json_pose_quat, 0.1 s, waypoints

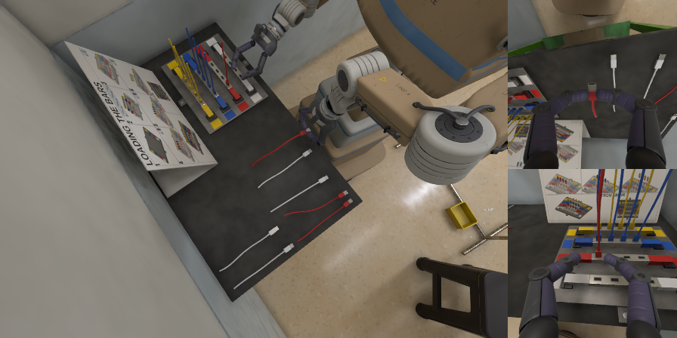R 447 -179 79, 87 25 -42, 24 -97 -7, 36, tips 0 -26 146, 0 26 147. L 359 107 105, 20 -9 -97, -6 99 -11, 8, tips 0 12 130, 0 -12 131. Base. Camera 629 321 860, -11 -22 -97, -91 42 0
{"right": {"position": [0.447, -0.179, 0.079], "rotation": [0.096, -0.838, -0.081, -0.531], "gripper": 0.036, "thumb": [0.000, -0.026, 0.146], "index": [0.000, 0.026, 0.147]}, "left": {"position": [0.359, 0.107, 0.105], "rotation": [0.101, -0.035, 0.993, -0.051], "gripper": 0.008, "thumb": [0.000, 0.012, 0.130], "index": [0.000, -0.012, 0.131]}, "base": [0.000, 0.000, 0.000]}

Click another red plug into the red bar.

{"right": {"position": [0.434, -0.146, 0.103], "rotation": [0.250, -0.815, -0.083, -0.517], "thumb": [0.000, -0.026, 0.145]}, "left": {"position": [0.370, 0.098, 0.132], "rotation": [0.077, 0.065, 0.982, -0.160], "gripper": 0.000, "thumb": [0.000, 0.003, 0.125], "index": [0.000, 0.002, 0.123]}, "base": [0.000, 0.000, -0.001]}
